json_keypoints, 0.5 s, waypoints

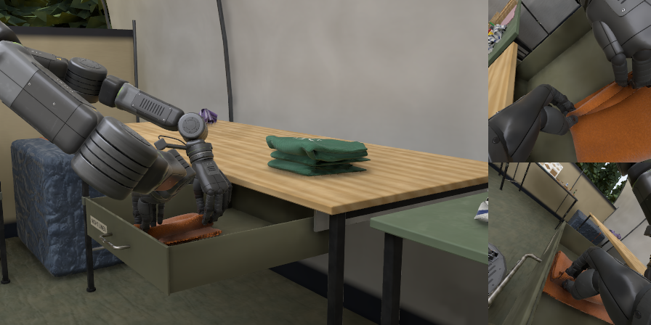R 386 -74 691, 2 29 -96, 6 96 29, 0, tips 15 36 124, 21 49 125, 4 50 127, -13 48 122, -28 49 109. L 550 -72 691, -2 16 -99, -8 98 16, 0, tips 18 -39 124, 23 -56 126, 5 -53 126, -13 -47 122, -28 -49 109. Base. Camera -80 -1216 1062, 54 83 -18, 84 -55 0
{"right": {"points": [383.4, -108.1, 806.4, 385.0, -83.2, 688.6, 386.1, -64.0, 694.4], "thumb": [15.0, 35.7, 124.0], "index": [21.0, 49.0, 125.2], "middle": [4.1, 49.8, 126.9], "ring": [-13.0, 47.6, 122.1], "little": [-28.0, 49.1, 109.3]}, "left": {"points": [552.4, -91.5, 810.0, 549.6, -62.5, 693.1, 551.2, -82.5, 689.9], "thumb": [18.1, -39.0, 123.9], "index": [22.6, -55.5, 126.4], "middle": [5.3, -53.1, 125.7], "ring": [-12.5, -47.3, 121.8], "little": [-27.6, -48.9, 109.2]}, "base": [0.0, 0.0, 0.000]}

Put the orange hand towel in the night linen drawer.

{"right": {"points": [382.8, -114.1, 801.4, 384.9, -86.7, 684.2, 386.1, -67.7, 690.4], "thumb": [21.4, 77.5, 99.5], "index": [18.2, 24.4, 112.0], "middle": [5.2, 34.5, 118.1], "ring": [-12.9, 48.0, 121.8], "little": [-27.9, 49.8, 109.3]}, "left": {"points": [552.1, -97.0, 805.7, 549.7, -66.2, 689.3, 551.1, -85.9, 685.8], "thumb": [21.3, -79.7, 99.7], "index": [18.3, -28.0, 112.4], "middle": [5.1, -39.1, 118.5], "ring": [-12.4, -48.1, 121.4], "little": [-27.7, -48.9, 109.2]}, "base": [0.0, 0.2, 0.000]}
